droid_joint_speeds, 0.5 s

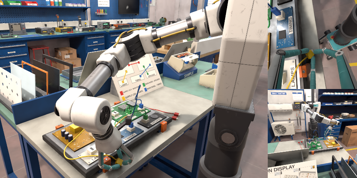R joints 72 -7 -108 82 -104 101 151, 313 71 873, -2 -47 -88, -55 74 -38, 17, tips 0 -18 198, 9 5 196, -13 10 198. Torso joints 480. Base. Camera 36 580 1377, 39 -84 -37, -90 -43 2

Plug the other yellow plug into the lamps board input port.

[-0.01, 0.03, 0.03, -0.03, 0.04, -0.01, -0.05, 0.83, 0.000, -0.012, 0.005, 0.017, 0.010, 0.005, -0.018, 0.009, 0.008, 0.000, 0.000, 0.000, 0.000]
